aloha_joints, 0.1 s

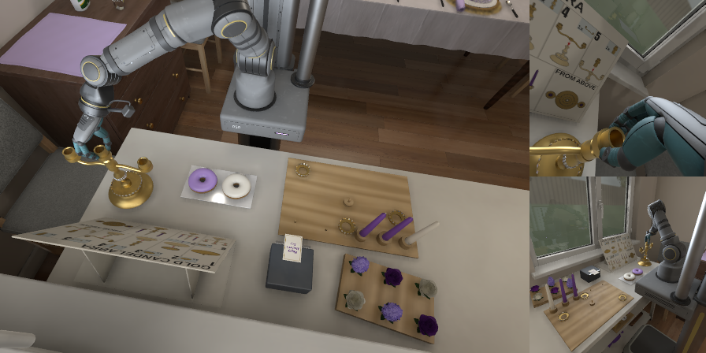R joints 4 34 -58 102 71 39 -65, 416 -358 999, 1 0 -100, 84 -55 1, 24, tips 13 20 104, 18 56 105, 3 58 105. Torso joints 576. Base. Camera 775 108 1597, -52 -3 -86, -15 99 5
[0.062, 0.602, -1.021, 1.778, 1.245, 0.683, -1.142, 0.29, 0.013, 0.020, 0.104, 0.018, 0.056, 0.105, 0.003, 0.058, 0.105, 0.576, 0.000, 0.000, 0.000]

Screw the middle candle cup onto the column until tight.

[-0.220, 0.816, -1.278, 1.810, 1.113, 0.593, -0.426, 0.11, 0.014, 0.040, 0.098, 0.017, 0.042, 0.101, 0.004, 0.051, 0.103, 0.576, 0.000, 0.000, 0.000]
